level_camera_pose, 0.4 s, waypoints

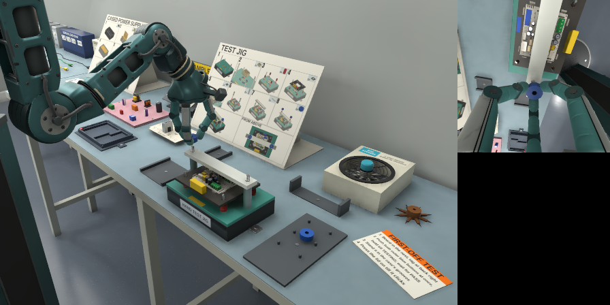R -93 408 868, 0 100 0, -91 0 -41, 23, tips 0 -19 152, 18 10 152, -17 10 152. Base. Camera 567, 0 46 89, 100 1 0
R477602467500600500409500459023t500500500i500500500m500500500 B500500500

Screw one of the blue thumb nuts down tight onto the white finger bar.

R477605468500600500409500459008t500512494i483490491m517493492
